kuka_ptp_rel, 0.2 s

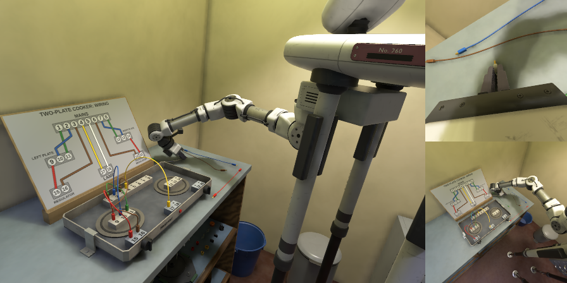R joints -3 94 -119 68 83 -104 -31, 787 185 16, 11 -70 -71, -99 -16 0, 7. Torso joints 674. Base. Camera -227 710 539, 77 -53 -35, -54 -84 9

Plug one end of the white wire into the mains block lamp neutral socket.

PTP_REL {A1 1.72, A2 2.07, A3 1.59, A4 2.22, A5 0.45, A6 -0.80, A7 -0.07}
GRIP(0.0)
